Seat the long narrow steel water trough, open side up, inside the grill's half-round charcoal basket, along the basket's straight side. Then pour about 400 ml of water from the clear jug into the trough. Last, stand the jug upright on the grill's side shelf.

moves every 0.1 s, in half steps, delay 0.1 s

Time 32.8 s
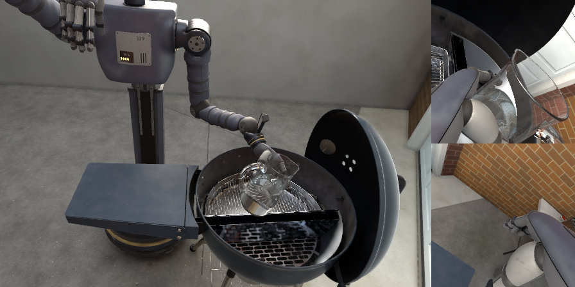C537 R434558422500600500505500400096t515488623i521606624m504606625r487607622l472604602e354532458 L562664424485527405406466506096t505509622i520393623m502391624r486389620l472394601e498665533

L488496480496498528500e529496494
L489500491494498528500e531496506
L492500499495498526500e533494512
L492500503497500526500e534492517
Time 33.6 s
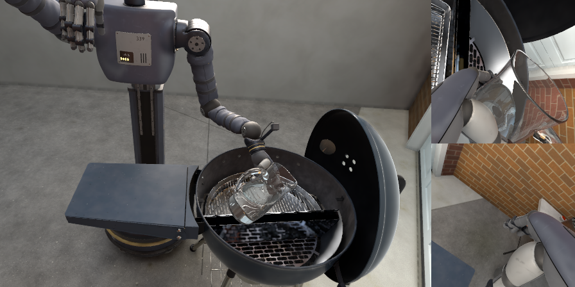C537 R434558422500600500505500400096t515488623i521606624m504606625r487607622l472604602e354532458 L558668419479515404424436507096t503508622i521393623m503391625r487388619l472394601e508663535

L494500501498500518500
L496500501498500518500
L497500504498500518500
L497502504498500516500
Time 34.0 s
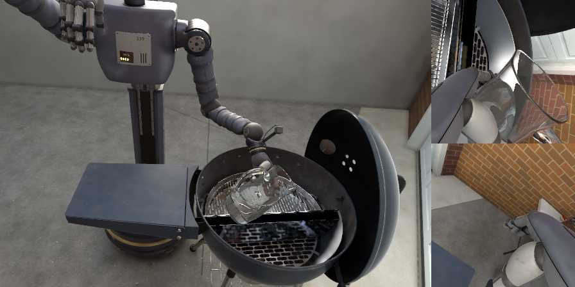C537 R434558422500600500505500400096t515488623i521606624m504606625r487607622l472604602e354532458 L558669419477512403431428508096t503508622i521393623m503391625r487388619l473394601e509663534

L497500504496500518500
L497500504496500518500
L497498504498500514500t514455500l499505503
hold
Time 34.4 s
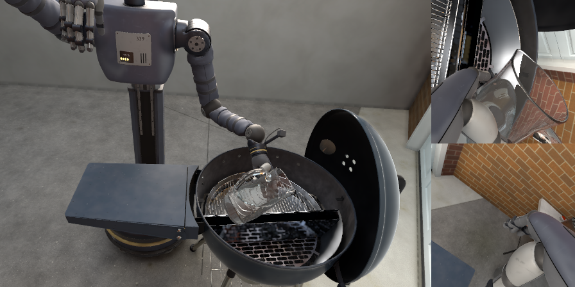C537 R434558422500600500505500400096t515488623i521606624m504606625r487607622l472604602e354532458 L558671419476507403439422509096t503508622i521392623m503391625r487387619l473393601e509663534

L498490502
hold
L498490502499500506500
hold
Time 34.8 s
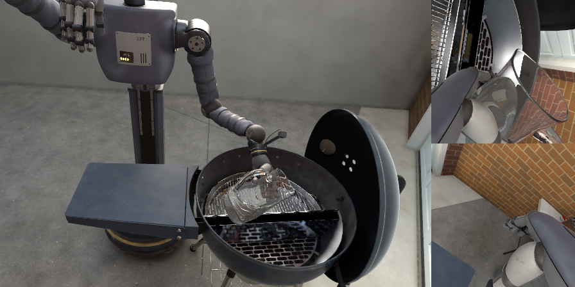C537 R434558422500600500505500400096t515488623i521606624m504606625r487607622l472604602e354532458 L558671419476507403439421509096t504508622i521392623m503390624r487387619l473394601e509663534

hold
hold
L496492503
L495490505
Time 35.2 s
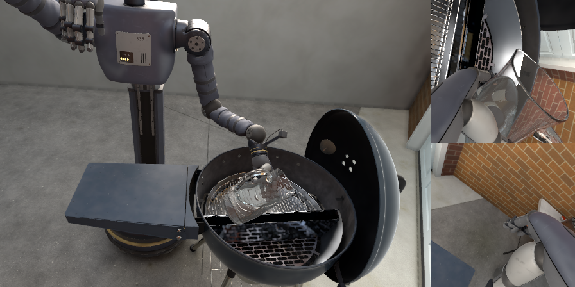C537 R434558422500600500505500400096t515488623i521606624m504606625r487607622l472604602e354532458 L558671419476507403440421509096t504508622i521392623m503390624r487387619l473394601e509663534

L495488505
hold
hold
L498492502497500508500
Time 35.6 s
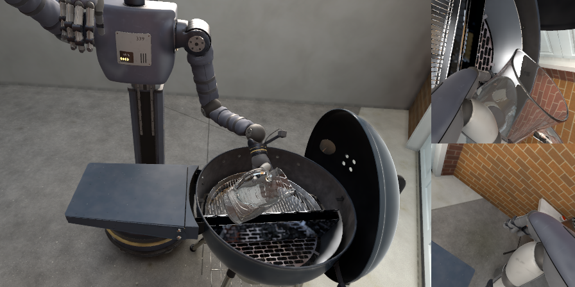C537 R434558422500600500505500400096t515488623i521606624m504606625r487607622l472604602e354532458 L558671420476507403440421509096t504508622i521392623m503390624r487387619l473394601e509663534

L497494504496498512500
L497496504496496514500
L497498504496496516500e497500504
L497500506496496516500e503498508
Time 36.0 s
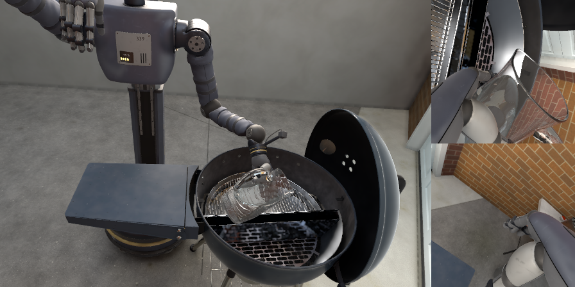C537 R434558422500600500505500400096t515488623i521606624m504606625r487607622l472604602e354532458 L558672420477504403444418510096t504508622i521392623m503390624r487387619l473394601e508663535

L499502506496496518500e507496511
L499502504496496518500e513496510
L500498502496498518500
L499500504496500518500e511496506
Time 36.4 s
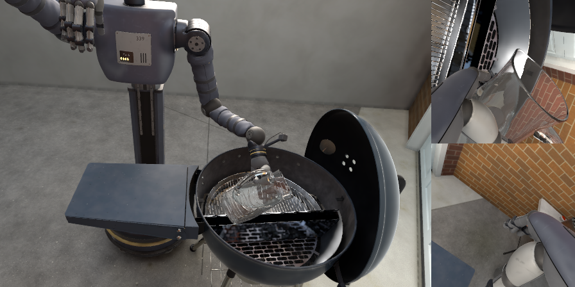C537 R434558422500600500505500400096t515488623i521606624m504606625r487607622l472604602e354532458 L558674420480500402451413510096t504508622i522392623m503390624r488387619l473394601e510662536

L499500504496500516500
L499502504498500516500
L500500502498500518500
L500500502498498518500
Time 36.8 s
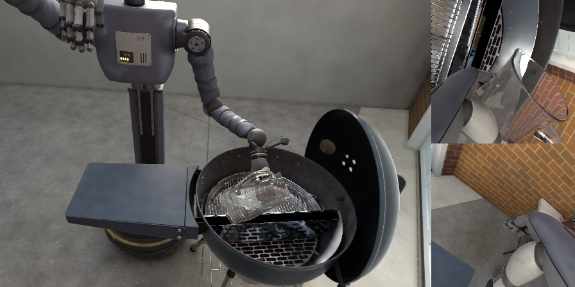C537 R434558422500600500505500400096t515488623i521606624m504606625r487607622l472604602e354532458 L558676421480496402459409512096t504507622i522392623m503390624r488387619l473394601e511662537

L500500502498498516500
L500498502498500512500
L498494502
hold
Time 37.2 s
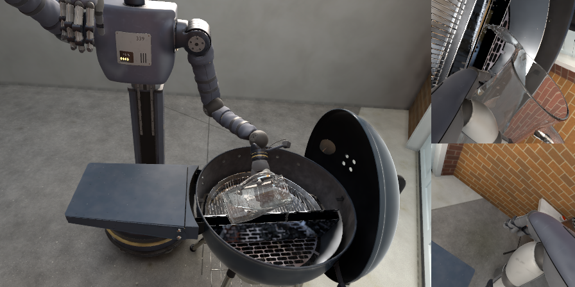C537 R434558422500600500505500400096t515488623i521606624m504606625r487607622l472604602e354532458 L559677421481494402465407512096t505507623i522392623m503390624r488387619l473394601e511662536

L496492501497500506500t510456500
L498492502
L498494502499500506500
hold
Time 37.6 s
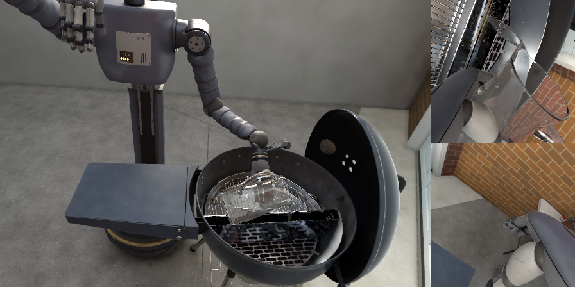C537 R434558422500600500505500400096t515488623i521606624m504606625r487607622l472604602e354532458 L559677421481494402466407513096t505507622i522392623m503390624r488387619l473394601e511662536

L498492502
L498492502497500508500
hold
hold
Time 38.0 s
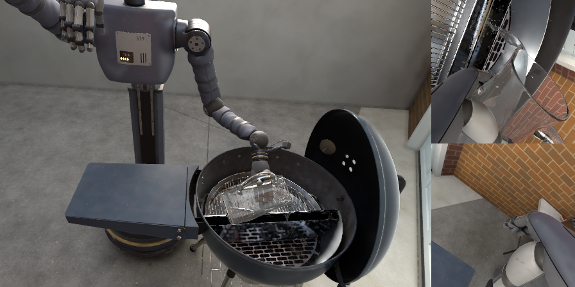C537 R434558422500600500505500400096t515488623i521606624m504606625r487607622l472604602e354532458 L559678421481493402467407513096t505507622i522392623m503390624r488387619l473394601e511662536

L498492502t509457500i498529505l500504502
L498492502499500506500
hold
L500492502
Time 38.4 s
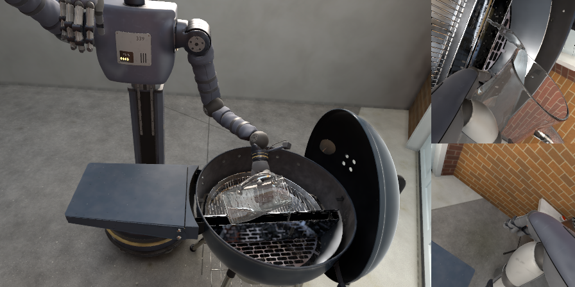C537 R434558422500600500505500400096t515488623i521606624m504606625r487607622l472604602e354532458 L559678420481493402467406513096t504507622i522392623m503390624r488387619l473393601e511662536

hold
L498494502
L498494502499500506500
hold
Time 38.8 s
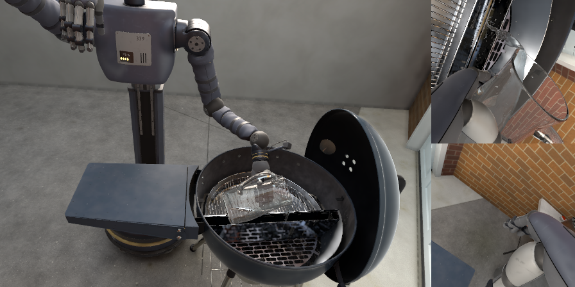C537 R434558422500600500505500400096t515488623i521606624m504606625r487607622l472604602e354532458 L559678421481493402467406513096t504507622i522392623m503390624r488387619l473393601e511662536

hold
L498492502497500506500
hold
L498494502499500506500
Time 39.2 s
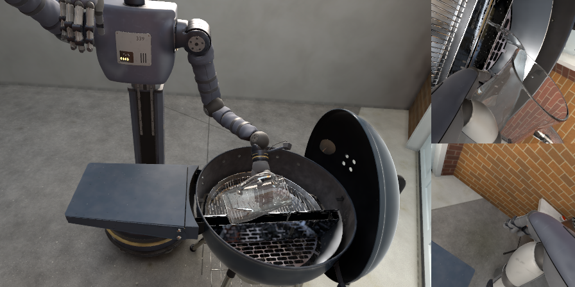C537 R434558422500600500505500400096t515488623i521606624m504606625r487607622l472604602e354532458 L559678420481492402468406513096t504507622i522392623m503390624r488387619l473393601e511662536

hold
L498492502499500506500
hold
L498492502
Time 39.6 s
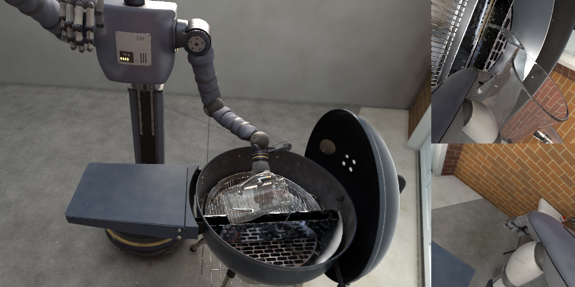C537 R434558422500600500505500400096t515488623i521606624m504606625r487607622l472604602e354532458 L559678421481493402469406513096t504507622i522392623m503390624r488387619l473393601e511662536

L498492502497500506500
hold
L498494502499500506500
hold
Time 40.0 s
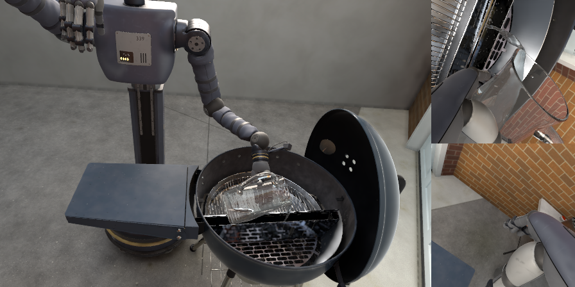C537 R434558422500600500505500400096t515488623i521606624m504606625r487607622l472604602e354532458 L559678421481492402469406513096t504507622i522392623m503390624r488387619l473393601e511662536

L498492502499500506500
L498492502
hold
hold
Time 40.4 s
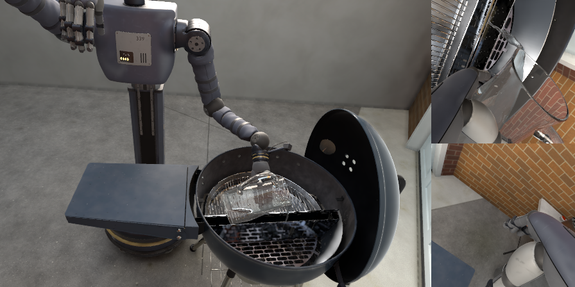C537 R434558422500600500505500400096t515488623i521606624m504606625r487607622l472604602e354532458 L559679421481492402470406513096t504507622i522392623m503390624r488387619l473394601e511662536

hold
hold
hold
hold
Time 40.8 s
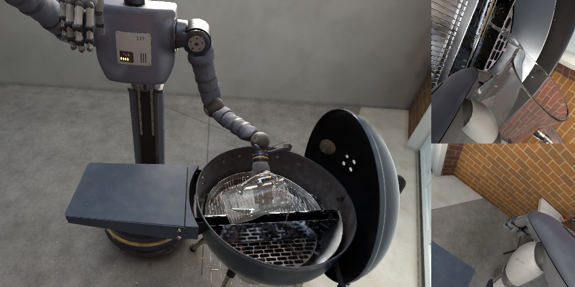C537 R434558422500600500505500400096t515488623i521606624m504606625r487607622l472604602e354532458 L559679421481492402470406513096t504507622i522392623m503390624r488387619l473394601e511662536

Lt510458500r500511503l499504502
hold
hold
hold
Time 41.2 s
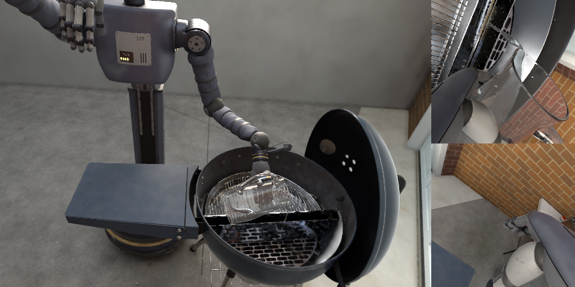C537 R434558422500600500505500400096t515488623i521606624m504606625r487607622l472604602e354532458 L559679421481492402470406513096t505507622i522392623m503390624r488387619l473394600e511662536

hold
hold
hold
hold
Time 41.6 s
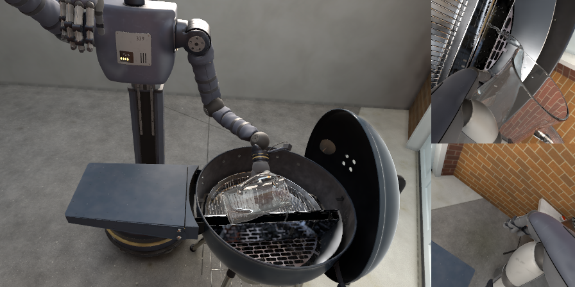C537 R434558422500600500505500400096t515488623i521606624m504606625r487607622l472604602e354532458 L559679421481492402470406513096t505507622i522392623m503390624r488387619l473394600e511662536

hold
hold
hold
hold
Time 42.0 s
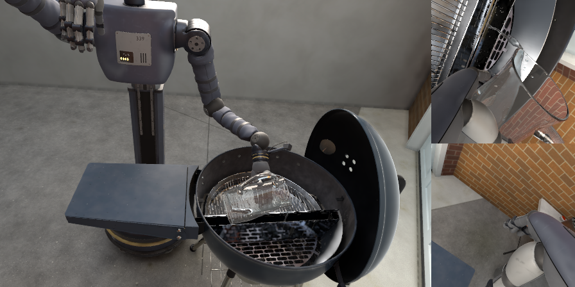C537 R434558422500600500505500400096t515488623i521606624m504606625r487607622l472604602e354532458 L559679421481492402470406513096t505507622i522392623m503390624r488387619l473394600e511662536

Lt508458500l499504503
hold
hold
Lt509459500l499506504
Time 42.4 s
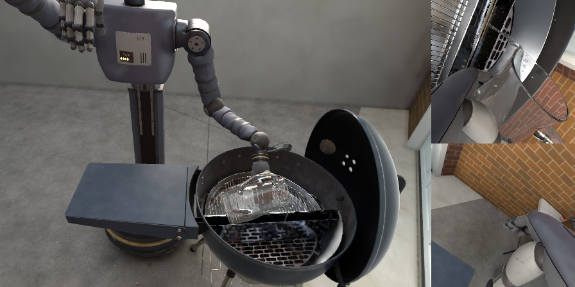C537 R434558422500600500505500400096t515488623i521606624m504606625r487607622l472604602e354532458 L559679421481492402470406513096t504507622i522392623m503390624r488387619l473393601e511662536

hold
Ll499508504
hold
hold
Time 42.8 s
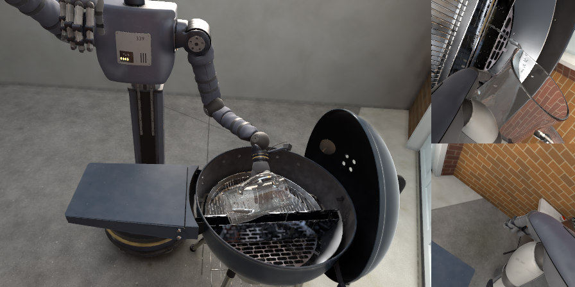C537 R434558422500600500505500400096t515488623i521606624m504606625r487607622l472604602e354532458 L559679421481492402470406513096t506508623i521392623m504390624r488388619l473394601e511662536

Lt506458500l500507504
L498492502497500506500
hold
Lt504458500l500506503
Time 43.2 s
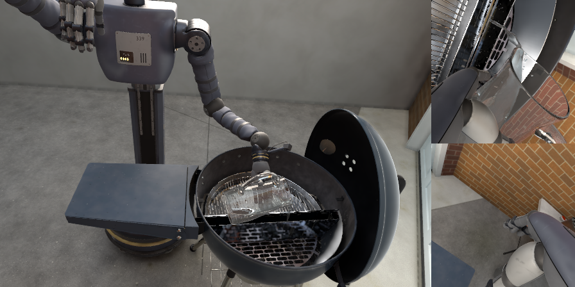C537 R434558422500600500505500400096t515488623i521606624m504606625r487607622l472604602e354532458 L559678421481492402471405514096t506508623i521393623m503391625r488388619l473395602e511662536

hold
hold
hold
hold
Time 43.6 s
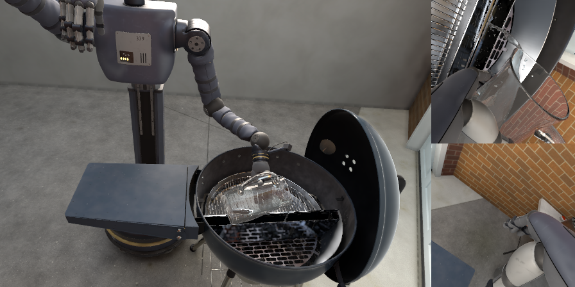C537 R434558422500600500505500400096t515488623i521606624m504606625r487607622l472604602e354532458 L559678421481492402470405514096t505508622i521393623m503391625r488388619l473395602e511662536

hold
hold
hold
hold
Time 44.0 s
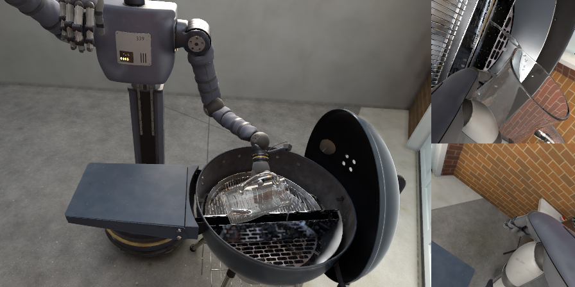C537 R434558422500600500505500400096t515488623i521606624m504606625r487607622l472604602e354532458 L559678421481492402470405514096t505508622i521393623m503391625r488388619l473395602e511662536

Lt504458500l501507504
hold
hold
Ll500506503
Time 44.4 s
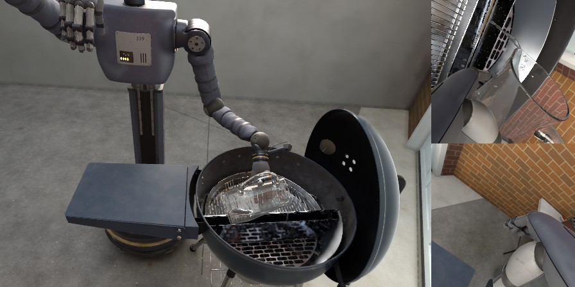C537 R434558422500600500505500400096t515488623i521606624m504606625r487607622l472604602e354532458 L559678421481492402470405514096t504508622i521393623m503390624r488388619l473394601e511662536

hold
hold
hold
hold
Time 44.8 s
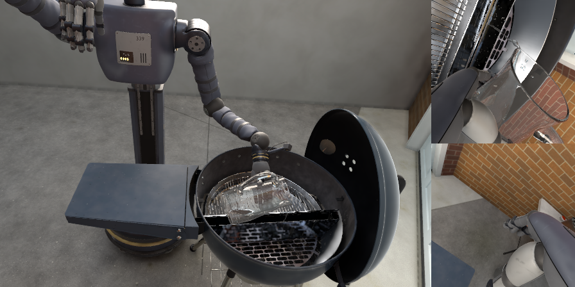C537 R434558422500600500505500400096t515488623i521606624m504606625r487607622l472604602e354532458 L559678421481492402470405514096t504508622i521393623m504390625r488388619l473394601e511662536

hold
hold
hold
hold
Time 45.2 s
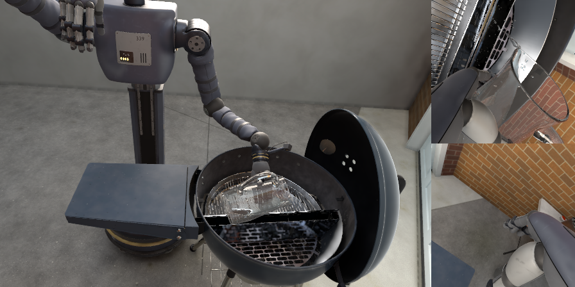C537 R434558422500600500505500400096t515488623i521606624m504606625r487607622l472604602e354532458 L559678421481492402470405514096t504508622i521393623m504390625r488388619l473394601e511662536

hold
hold
hold
hold
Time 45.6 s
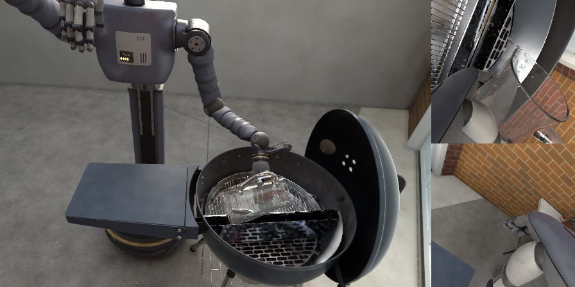C537 R434558422500600500505500400096t515488623i521606624m504606625r487607622l472604602e354532458 L559678421481492402470405514096t504508622i521393623m504390625r488388619l473394601e511662536

hold
hold
Lt507459500r499511503l500507504
hold
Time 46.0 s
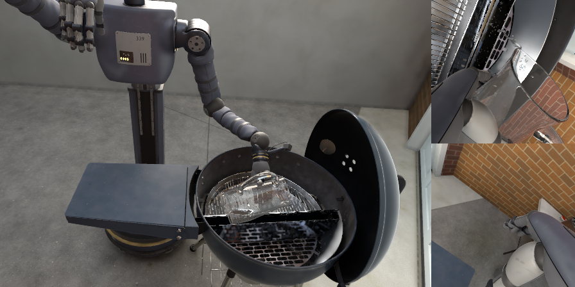C537 R434558422500600500505500400096t515488623i521606624m504606625r487607622l472604602e354532458 L559678421481492402470405514096t504508622i521393623m504390625r488388619l473394601e511662536

hold
hold
hold
hold
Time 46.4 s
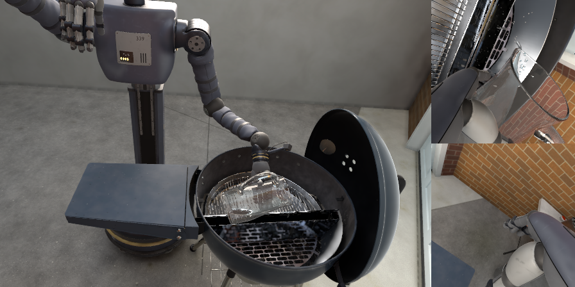C537 R434558422500600500505500400096t515488623i521606624m504606625r487607622l472604602e354532458 L559678421481492402470405514096t505508622i521393623m504390625r488388619l473395601e511662536

hold
hold
hold
hold
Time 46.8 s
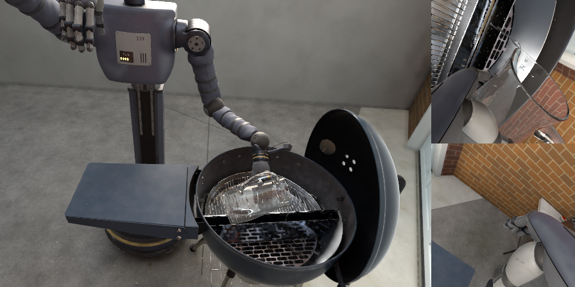C537 R434558422500600500505500400096t515488623i521606624m504606625r487607622l472604602e354532458 L559678421481492402470405514096t505508622i521393623m504390625r488388619l473395601e511662536

hold
hold
hold
hold
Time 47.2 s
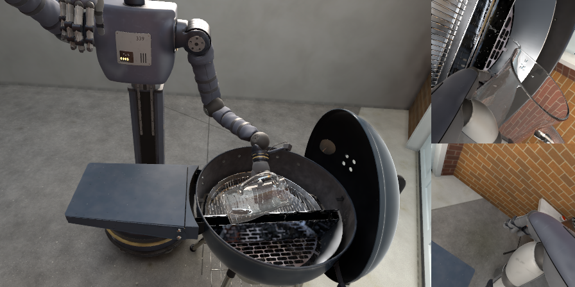C537 R434558422500600500505500400096t515488623i521606624m504606625r487607622l472604602e354532458 L559678421481492402470405514096t505508622i521393623m504390625r488388619l473395601e511662536

Lt505459500
hold
hold
hold
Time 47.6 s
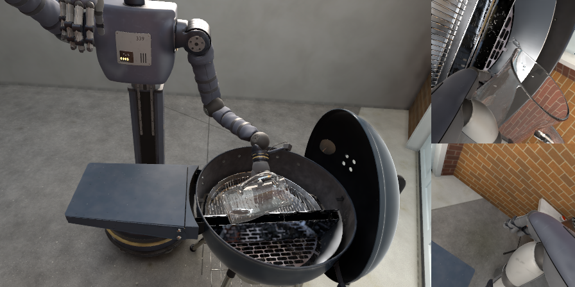C537 R434558422500600500505500400096t515488623i521606624m504606625r487607622l472604602e354532458 L559678421481492402470405514096t505508622i521393623m504390625r488388619l473395601e511662536

hold
hold
hold
hold
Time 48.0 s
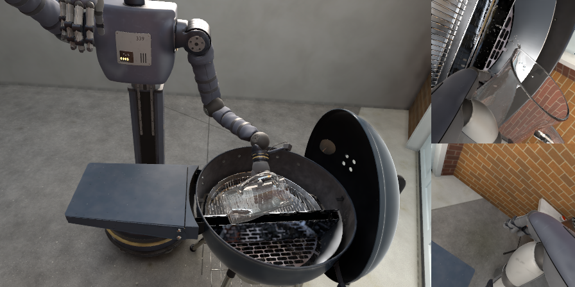C537 R434558422500600500505500400096t515488623i521606624m504606625r487607622l472604602e354532458 L559678421481492402470405514096t505508622i521393623m504390625r488388619l473395601e511662536

hold
hold
hold
hold
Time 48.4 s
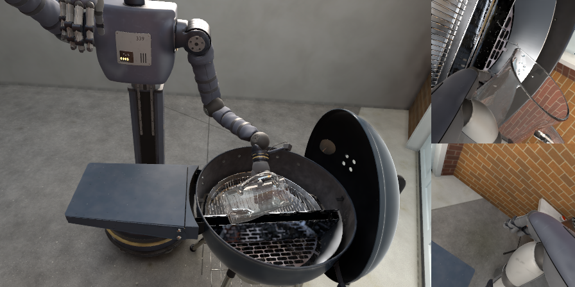C537 R434558422500600500505500400096t515488623i521606624m504606625r487607622l472604602e354532458 L559678421481492402470405514096t505508622i521393623m504390625r488388619l473395601e511662536

hold
Lt504459500i499528505r500512504l500506503
hold
hold
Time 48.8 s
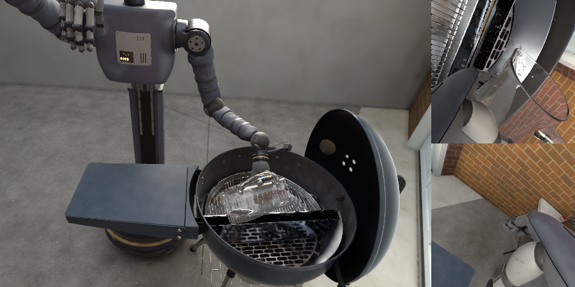C537 R434558422500600500505500400096t515488623i521606624m504606625r487607622l472604602e354532458 L559678421481492402470405514096t504508622i522393623m504390625r488388619l473394601e511662536

Lr499514504
hold
hold
hold
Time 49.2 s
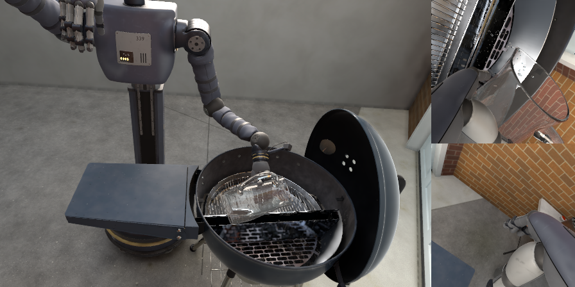C537 R434558422500600500505500400096t515488623i521606624m504606625r487607622l472604602e354532458 L559678421481492402470405514096t504508622i522393623m504390625r488388619l473394601e511662536

hold
hold
hold
hold
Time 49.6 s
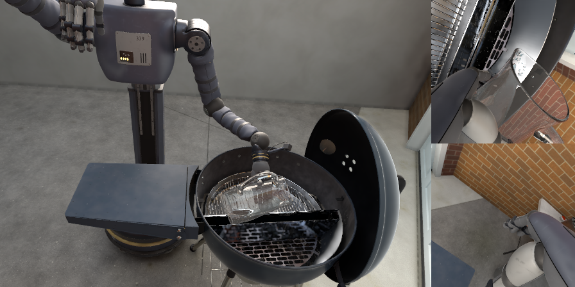C537 R434558422500600500505500400096t515488623i521606624m504606625r487607622l472604602e354532458 L559678421481492402470405514096t504508622i522393623m504390625r488388619l473394601e511662536

hold
hold
Lt506460500
hold
